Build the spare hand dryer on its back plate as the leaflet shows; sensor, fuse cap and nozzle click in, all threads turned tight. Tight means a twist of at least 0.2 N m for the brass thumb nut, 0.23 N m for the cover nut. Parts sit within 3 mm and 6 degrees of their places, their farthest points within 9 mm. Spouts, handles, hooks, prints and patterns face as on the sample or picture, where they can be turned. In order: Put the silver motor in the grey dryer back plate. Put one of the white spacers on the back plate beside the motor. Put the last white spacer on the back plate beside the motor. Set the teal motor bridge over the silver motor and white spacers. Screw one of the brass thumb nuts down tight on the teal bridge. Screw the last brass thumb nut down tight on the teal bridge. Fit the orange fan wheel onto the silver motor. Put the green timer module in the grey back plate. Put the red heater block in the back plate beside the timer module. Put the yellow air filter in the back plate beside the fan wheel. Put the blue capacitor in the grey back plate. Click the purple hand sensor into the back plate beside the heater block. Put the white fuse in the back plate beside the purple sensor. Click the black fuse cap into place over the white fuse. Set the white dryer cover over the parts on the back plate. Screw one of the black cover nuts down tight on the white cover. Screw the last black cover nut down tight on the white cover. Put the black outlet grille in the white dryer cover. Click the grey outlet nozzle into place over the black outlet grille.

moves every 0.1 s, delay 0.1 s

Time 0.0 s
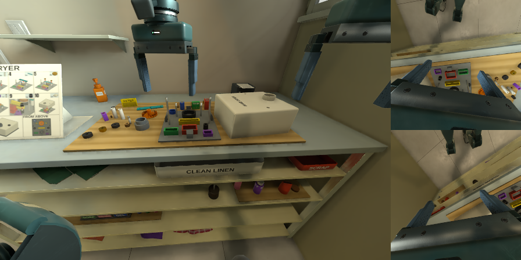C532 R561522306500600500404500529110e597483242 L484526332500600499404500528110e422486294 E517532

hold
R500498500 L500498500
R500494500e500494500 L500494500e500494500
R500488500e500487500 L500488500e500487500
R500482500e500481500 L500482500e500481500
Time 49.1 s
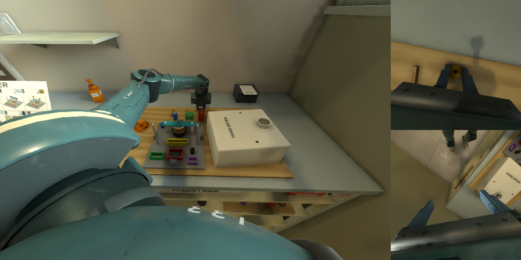C543 R588518275500600500425500566110e594480202 L508619425502594534600500495027e461548350 E542543

L500473498500495500500
L498459492500491500500
L495454482500488500500
L492458469500487500500
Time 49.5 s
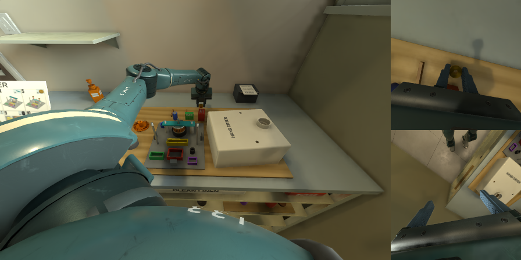C543 R588518275500600500425500566110e594480202 L507609423499594534600500502027e458543350 E542543

L489468458500487500500
L487480450500487500500
L486488446499487500500
L486494445499487500500
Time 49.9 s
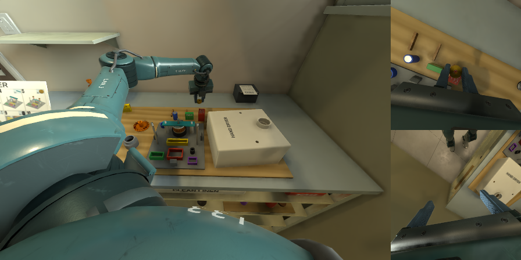C543 R588518275500600500425500566110e594480202 L503595407493594534598499521027e444535348 E542543

L486496445499487500500
L487498447499487500500e481497493
L487500452499488500500
L490502462499491500500
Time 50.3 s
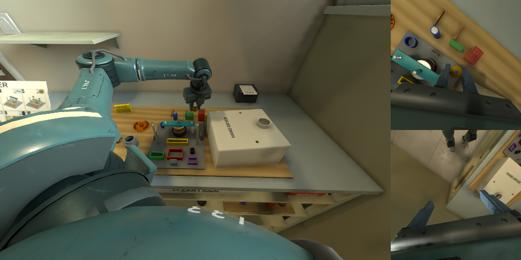C543 R588518275500600500425500566110e594480202 L497593381487594532591499541027e432534344 E542543

L494504474499494500500
L497506486
L499507494499498501500
hold
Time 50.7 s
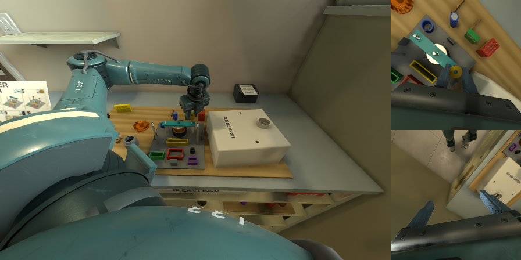C543 R588518275500600500425500566110e594480202 L495595372484594530588499548027e430535343 E542543

L500502499500500500500
hold
hold
hold
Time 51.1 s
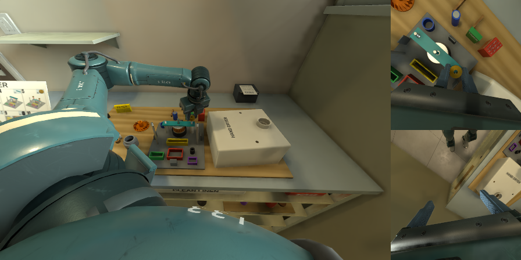C543 R588518275500600500425500566110e594480202 L495596371484594530588500548027e430535343 E542543

L499502501
L499504502
L499506502
L499507501
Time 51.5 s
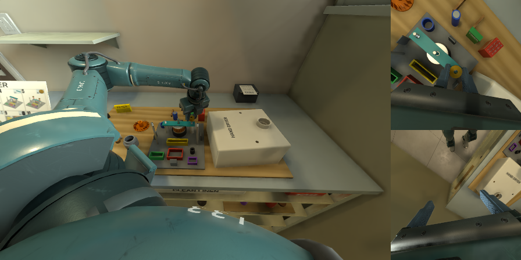C543 R588518275500600500425500566110e594480202 L494597372484594530588500548027e430536343 E542543

L500507500
L500506500
L500506500
L500506500
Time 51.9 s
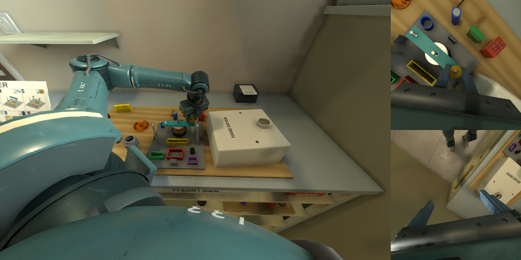C543 R588518275500600500425500566110e594480202 L494600372484594530588500548027e430536343 E542543

L500504499
hold
hold
L500502500500500500510
L500502500500500500508
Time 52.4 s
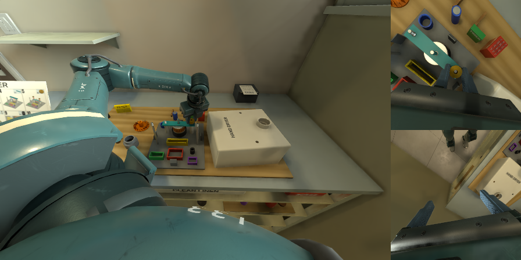C543 R588518275500600500425500566110e594480202 L494601372484594530588500548028e430537343 E542543

hold
hold
L500499499499500500500
L500499499496500498500
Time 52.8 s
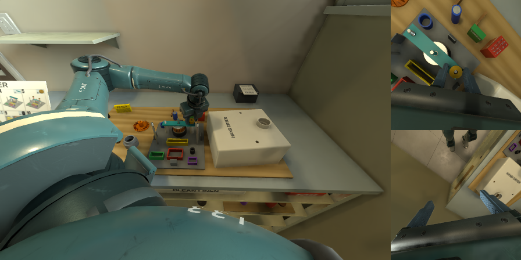C543 R588518275500600500425500566110e594480202 L494601372484594529588500548035e430537343 E542543

L500499500492500496500
L500500499489500494500
L501501499488500493500
L501501499487500493500
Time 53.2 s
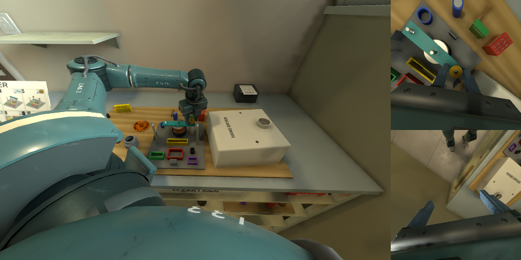C543 R588518275500600500425500566110e594480202 L495601371491598516588500548035e428537342 E542543

L501501499487500493500
L500501499489500494500
L500501499493500496500
hold
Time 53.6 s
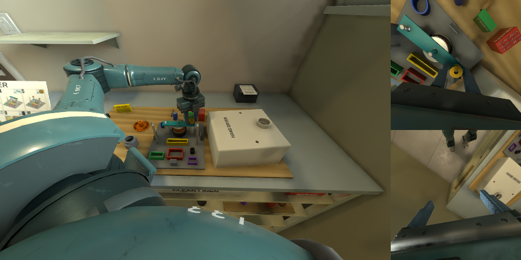C543 R588518275500600500425500566110e594480202 L495601371500600500588500548035e426538342 E542543

hold
hold
L500500500500489500500
L500500500500477500500
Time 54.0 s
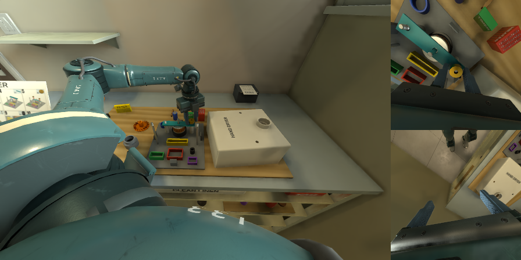C543 R588518275500600500425500566110e594480202 L495601371500600500585500553035e426538342 E542543

L500500500500466500500e501497500
L500500500500459500500
L500500500500456500500
L499500499499457500500
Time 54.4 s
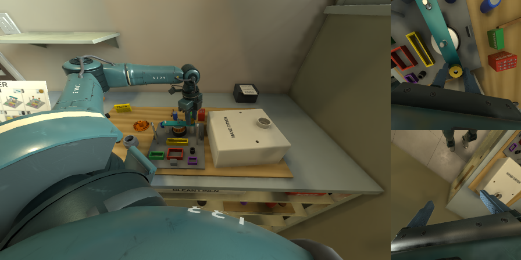C543 R588518275500600500425500566110e594480202 L495601371500600500544500590035e426537342 E542543

L500500500500463500500
L500500500500471500500
L500501500500483500500
hold
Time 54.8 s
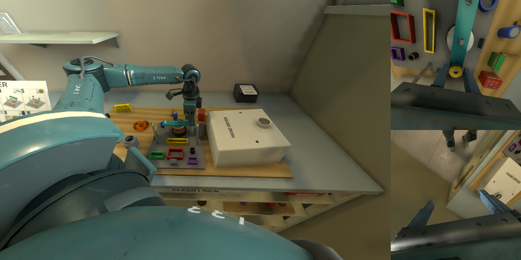C543 R588518275500600500425500566110e594480202 L495601371500600500504500600035e426538342 E542543

L500500500
L500500500500501500488
hold
hold
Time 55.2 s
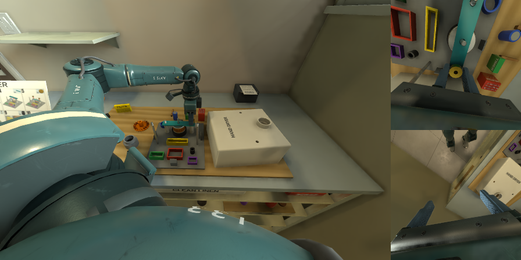C543 R588518275500600500425500566110e594480202 L495601371500600500502500600028e426538342 E542543

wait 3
L500501500500502500500
L500501500500513500500
L500501500500527500500
L500501500500540500500e501496500
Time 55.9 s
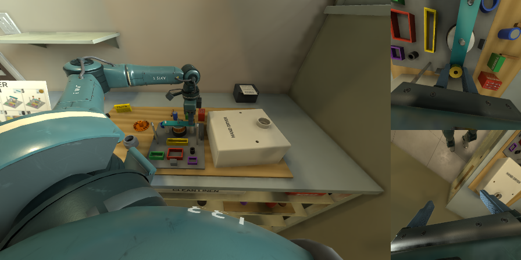C543 R588518275500600500425500566110e594480202 L495601371500600500515500599027e426538342 E542543

L500501500500549500500
L500501500500554500500
L500501499500555500500
L500501499500555500500
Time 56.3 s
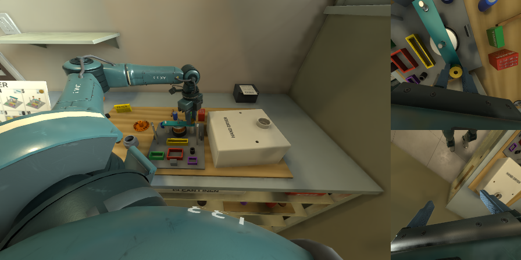C543 R588518275500600500425500566110e594480202 L495601371500600500576500565027e426538342 E542543

L500501499500555501500
L499501499501555501500
L499501499501555500500e501498500
L499501499500555501500
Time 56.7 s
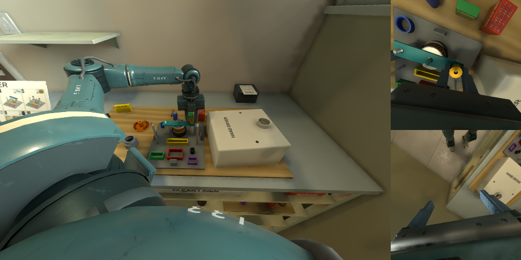C543 R588518275500600500425500566110e594480202 L495601371500600500600500491028e426538342 E542543

L499502499500554501500
L499502499500554501500
L498502499500555501500
L498502499501555501500
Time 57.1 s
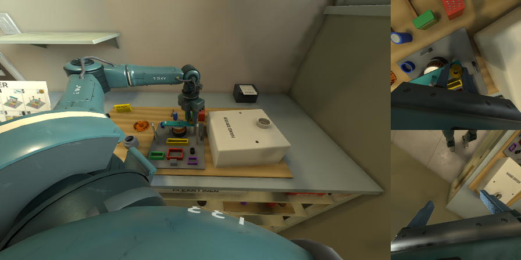C543 R588518275500600500425500566110e594480202 L495602371501600500563499422027e427538342 E542543

L498502499501555501500e501498500
L498501500501555501500
L498501500500555501500
L498501500501554501500
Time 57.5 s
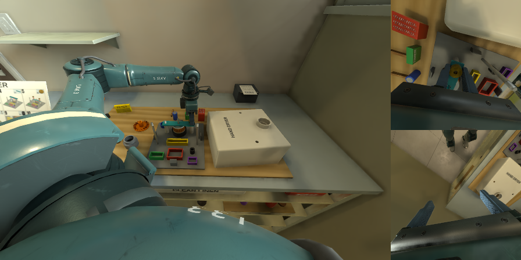C543 R588518275500600500425500566110e594480202 L495602371501600500488500401027e426538342 E542543

L498501500501554501500
L498501500501555501500
L498501501501555501500e501497500
L498501501501554501500
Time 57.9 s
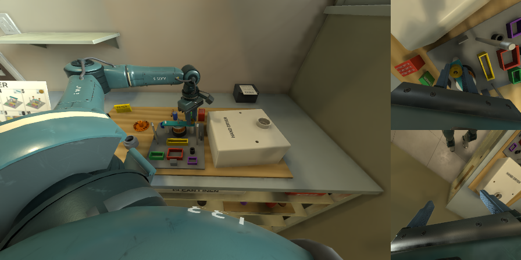C543 R588518275500600500425500566110e594480202 L495602371500600500421500439028e426538342 E542543

L499501501501554501500
L499501501501555501500
L499501501501555501500
L499501501501555501500
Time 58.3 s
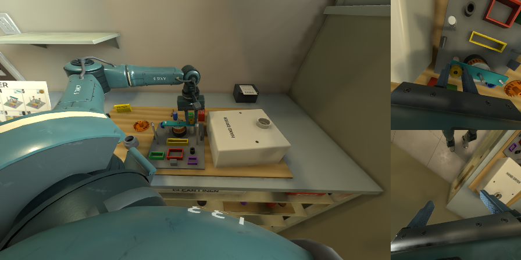C543 R588518275500600500425500566110e594480202 L495602371500600500401500514027e426538342 E542543

L499501501501553500500
L499501501501546501500
L500501501501536501500e501497500
L500501501500520500500
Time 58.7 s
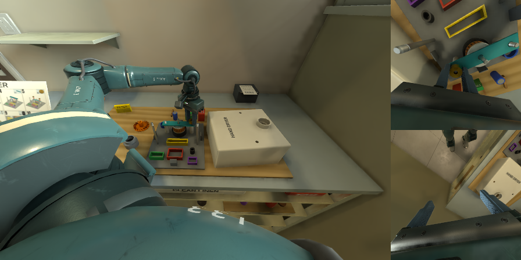C543 R588518275500600500425500566110e594480202 L495602371500600500429500571028e426539342 E542543

L500501501500507500500
hold
hold
L500501500501500500510
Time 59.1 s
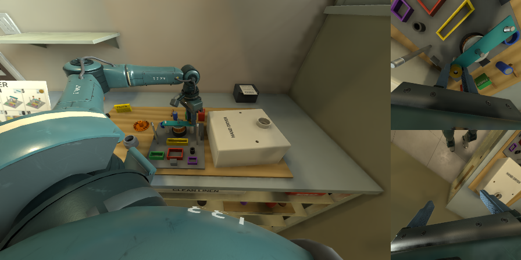C543 R588518275500600500425500566110e594480202 L495602371500600500443501582027e426538342 E542543

L500501500501500500508
hold
hold
L500500500500498500500
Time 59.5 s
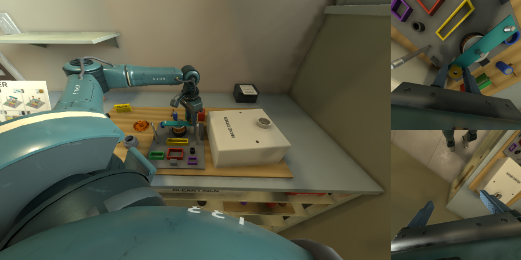C543 R588518275500600500425500566110e594480202 L495602371500600500444500583035e426538341 E542543

L500500501500486500500
L500500501499472500500
L500500500499459500500
L500500499500450500500
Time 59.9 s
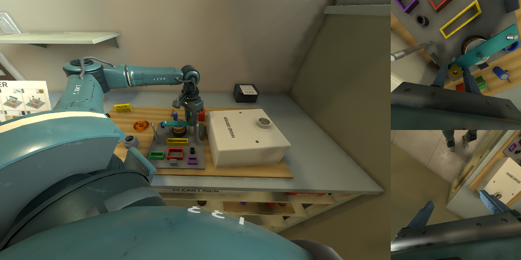C543 R588518275500600500425500566110e594480202 L495602371500600500428500569035e426538342 E542543

L500499500500446500500
L500499500500445500500e501496500
L500500500500445499500
L501500500500444499500
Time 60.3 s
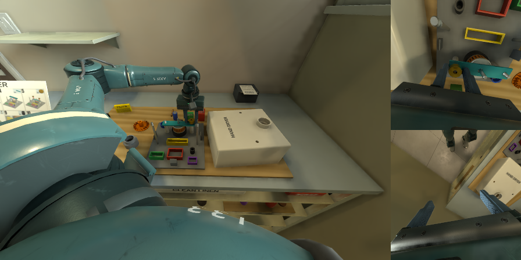C543 R588518275500600500425500566110e594480202 L495602371500600500400500491035e427538342 E542543

L500500500500444500500
L500500500500444500500
L500500500500445499500
L500500500500445499500e498498499
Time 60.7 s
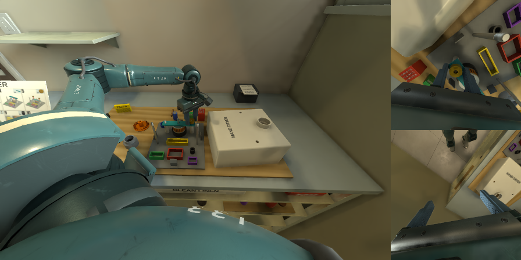C543 R588518275500600500425500566110e594480202 L495602371499600500431500428035e427538342 E542543

L500500500500445500500
L500500500500444500500
L500500500500444499500
L500499500500444499500
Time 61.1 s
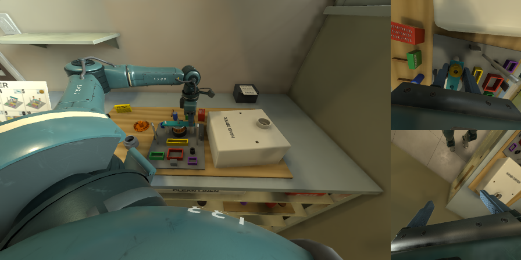C543 R588518275500600500425500566110e594480202 L495602371499600500504500400035e427538342 E542543

L500500500499444500500e501497500
L500500500499445500500
L500499500500445500500
L500500500500444500500
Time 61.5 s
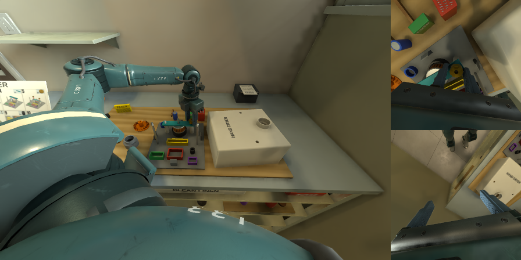C543 R588518275500600500425500566110e594480202 L495602371500600499581500442035e427538342 E542543

L500500500500444499500
L500500500500445499500e499497499
L500500500500444500500
L500499500500444500500
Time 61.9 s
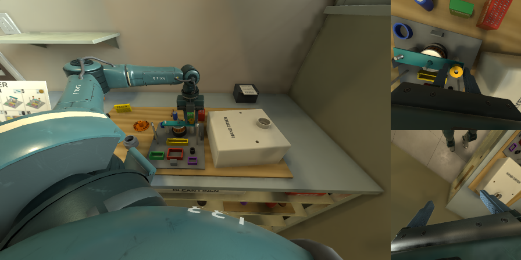C543 R588518275500600500425500566110e594480202 L495602371501600500600499509035e426538341 E542543

L500500500500445500500
L500500500500445500500
L500500500499444500500
L500500500499445499500
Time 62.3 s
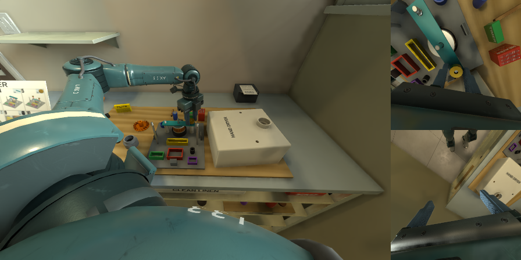C543 R588517275500600500425500566110e594480202 L495601371500600500554500584035e427538342 E542543

L500500500500453499500e501496500
L500500500500464500482
L500500500500480500500
L500501500500493500500
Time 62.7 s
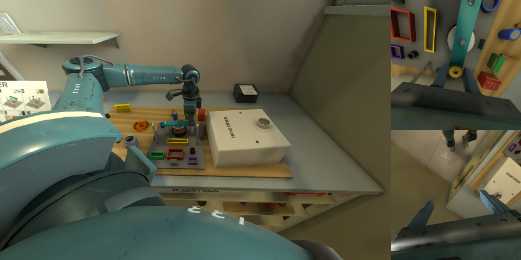C543 R588518275500600500425500566110e594480202 L495602371500600500495500600028e427537342 E542543

L500501500
hold
hold
L500501500500502500500
L500501500500513500500
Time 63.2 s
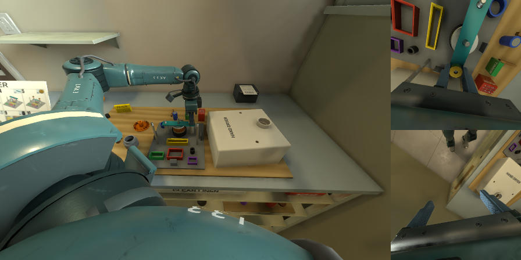C543 R588518275500600500425500566110e594480202 L495602371500600500493500600027e427537342 E542543

L500501500500527500500
L500501500500542500500
L500501500500551500500
L500501500501555500500
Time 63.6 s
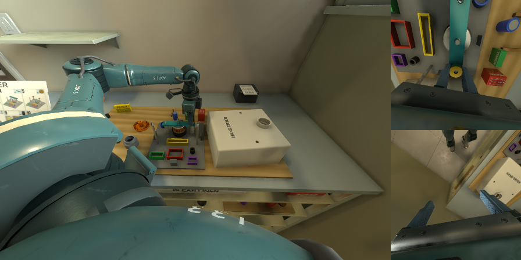C543 R588518275500600500425500566110e594480202 L495602371500600500528500596027e426538342 E542543

L500501500501556500500
L500501499501556501500e501497500
L500501499501556501500
L500501499501556500500
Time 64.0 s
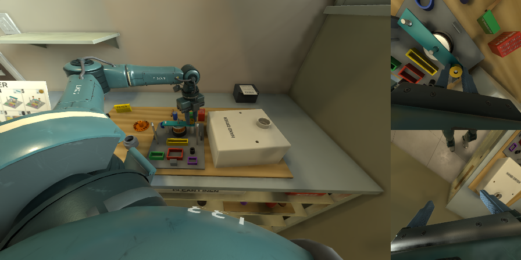C543 R588518275500600500425500566110e594480202 L495601371500600500593500537027e427537342 E542543

L499501499500556500500
L499501499500556501500
L499501499500555501500
L499501499501555500500
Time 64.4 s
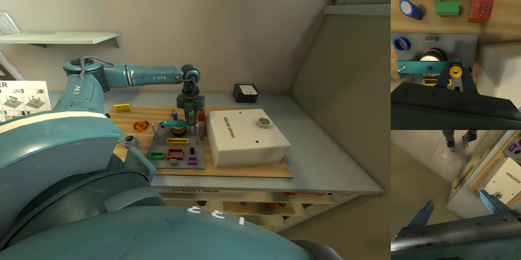C543 R588518275500600500425500566110e594480202 L495601371500600499591500458027e427538342 E542543

L499501499501556501500e501497500
L499501499501556501500
L498501499501556501500
L498501500501556501500
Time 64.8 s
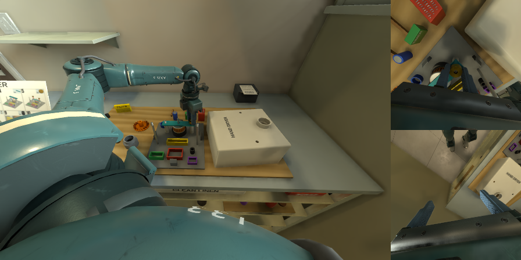C543 R588518275500600500425500566110e594480202 L495601371501600499533499405027e427538342 E542543

L498501500501555501500
L498501500501555501500
L498501500501556501500e501497500
L498501500502556501500
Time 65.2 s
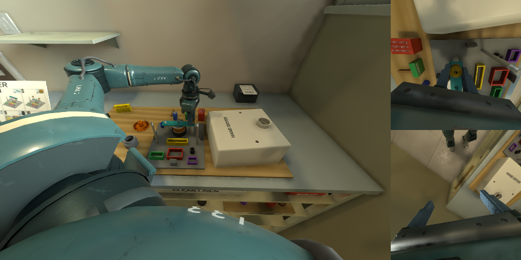C543 R588518275500600500425500566110e593480202 L495601371500600499454499411027e427538342 E542543

L498501500502556500500
L499501501501555500500
L499501501501555500500
L499501501501556500500
